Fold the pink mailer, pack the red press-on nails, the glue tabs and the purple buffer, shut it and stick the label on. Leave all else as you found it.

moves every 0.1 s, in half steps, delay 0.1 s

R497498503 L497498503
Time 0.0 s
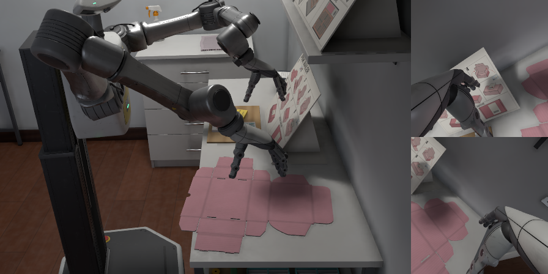C528 R521655494500600500600500510104t509490633i525612635m507613635r489613631e419561479 L540655604500600500400500490104t509510633i525388635m506387635r489387631e501604688

B498498499
B491494497
B482488495
B473482492
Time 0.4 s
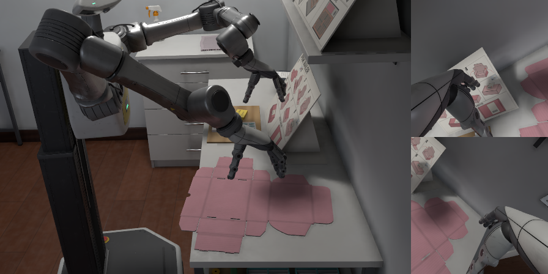C528 R519655492499600500600501509104t509490633i525612635m507613635r489613631e417561478 L539656602499600500400499491104t509510633i525388635m506387635r489387631e500603686

R490496496 B464477489
L494496497 B457473486
B451469485
B446465483
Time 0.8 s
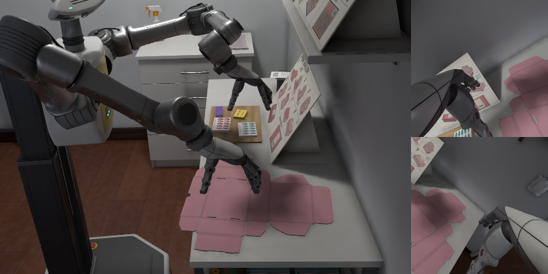C528 R496655473500600500600500505104t509490633i525612635m507613635r489613631e394561463 L520655582500600500400500495104t509510633i525388635m506387635r489387631e485603668

B442463482
B441462481
B440462481
B442463482
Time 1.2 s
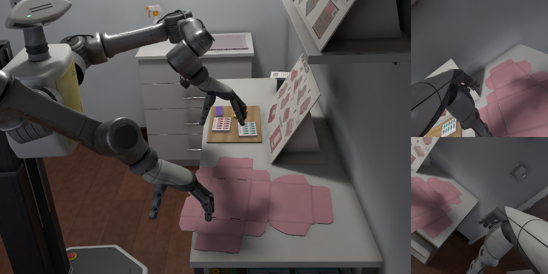C528 R470655453500600500600500501104t509490633i525612635m507613635r489613631e371561450 L499655560500600500400500499104t509510633i525388635m506387635r489387631e470603651

B445465483
B449467484
B455471486
B463476488
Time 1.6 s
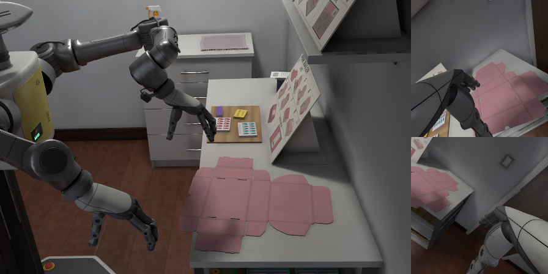C528 R439655431500600500600500495104t509490633i525612635m507613635r489613631e336561431 L473655537500600500400500505104t509510633i525388635m506387635r489387631e447604626

B471481491
B479486494
B488492496
hold
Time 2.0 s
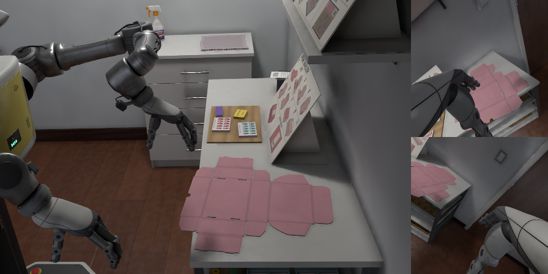C528 R427655424500600500600500493104t509490633i525612635m507613635r489613631e325562426 L464655529500600500400500507104t509510633i525388635m506387635r489387631e439604619

hold
hold
hold
hold
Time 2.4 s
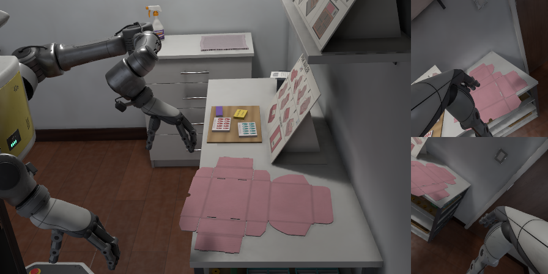C528 R427655424500600500600500493104t509490633i525612635m507613635r489613631e324561425 L464656529500600500400500507104t509510633i525388635m506387635r489387631e438604618

hold
hold
hold
hold
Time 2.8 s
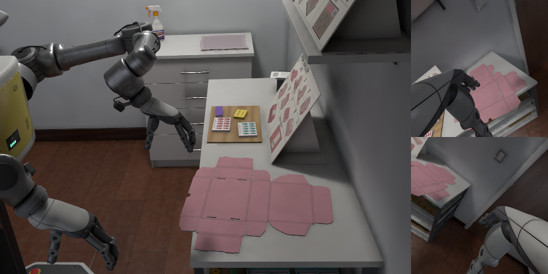C528 R426655423500600500600500493104t509490633i525612635m507613635r489613631e323561426 L463655528500600500400500507104t509510633i525388635m506387635r489387631e438603618

L494500500499500501500
L488502495492498506500e501508501
L484508488482496514500e502510507
L478510483474492520500e501508514
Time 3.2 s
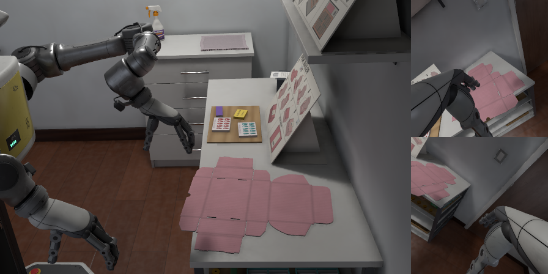C528 R426655423500600500600500493104t509490633i525612635m507613635r489613631e324561426 L462656527495600494400496506104t509510633i525388635m506387635r489387631e438604619

L468512476466488528500e501512517
L459508468456482539500e502524521
L456500462448476548500e501524531
L457488458442468558500e500528538
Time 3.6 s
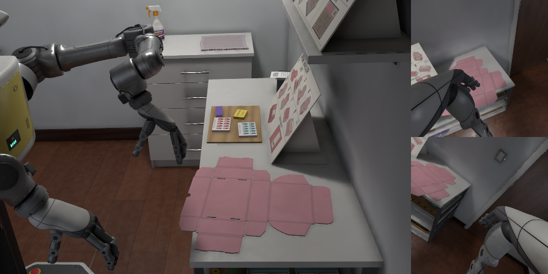C528 R426655423500600500600500493104t509490633i525612635m507613635r489613631e324561426 L453658518474590464404471498104t509510633i525388635m506387635r489387631e438607623

L460472455435460568500e499532540
L473452456431450578500e499540543
L493430461427442588500e496540548
L521412471424432598500e494544551
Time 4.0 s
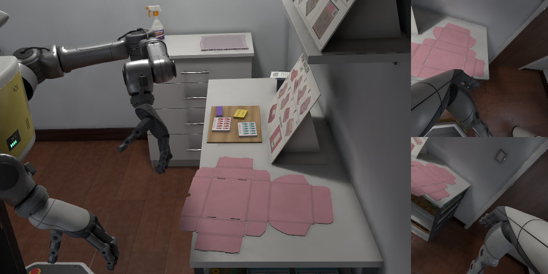C528 R426655423500600500600500493104t509490633i525612635m507613635r489613631e323561426 L447649508459550424428431494104t509510633i525388635m506387635r489387631e438612629

L556402489421424610500e490546556
L597398516422418618500e488544560
L639408546419412627500e486546560
L675432581418408631500e483554557
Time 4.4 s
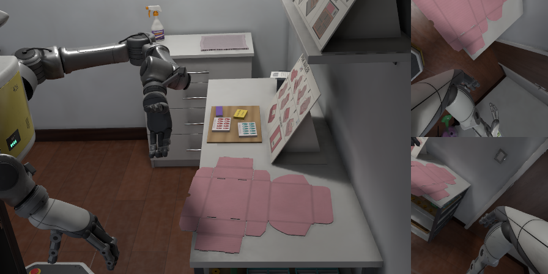C528 R426655423500600500600500493104t509490633i525612635m507613635r489613631e324561426 L468624507511473404504404528104t509510633i525388635m506387635r489387631e435620643

L699470620415404634500e479556559
L708510658412400634500
L685538672412404628500
L629538643412418617500
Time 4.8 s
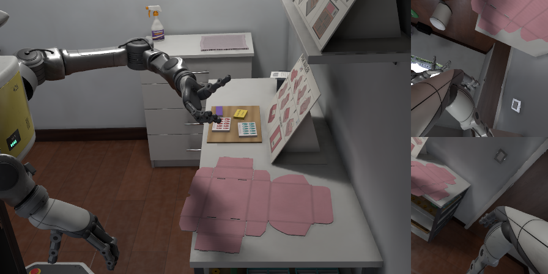C528 R426655423500600500600500493104t509490633i525612635m507613635r489613631e324561426 L507622534584474453533454583104t509510633i525388635m506387635r489387631e432627652

L575536599416432607500e493534507
L537544566421440601500e498532496
L514564550431446599500e501530490
L495578547439448596500
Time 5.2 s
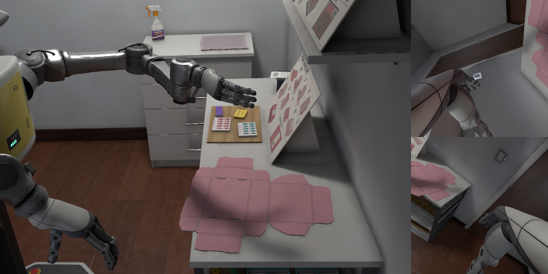C528 R426655423500600500600500493104t509490633i525612635m507613635r489613631e324561426 L522634555594533497495525597104t509510633i525388635m506387635r489387631e430632656

L487580553447444593500
L488574573457436588500
L487558583468434579500e500498500
L478548583476438570500e500500500
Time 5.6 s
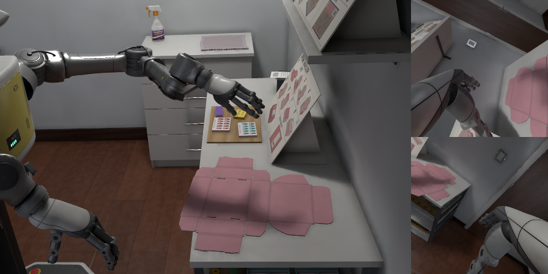C528 R426655424500600500600500493104t509490633i525612635m507613635r489613631e324561426 L519652568555584506438535570104t509510633i525388635m506387635r489387631e429635656

L469540572480444563500e500498500
L463532561485450554500
L458526551491458549500
L458518540495466541500
